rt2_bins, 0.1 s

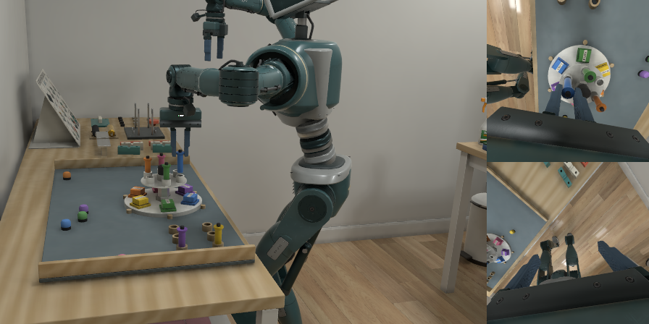R 378 -174 389, 0 0 -100, 0 -100 0, 110. L 274 344 170, 0 0 -100, 89 46 0, 22. Base. Camera -329 1688 557, 29 -92 -27, -95 -31 4

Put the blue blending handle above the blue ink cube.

0 128 128 128 128 128 128 0 128 128 127 128 128 128 224 128 128 128
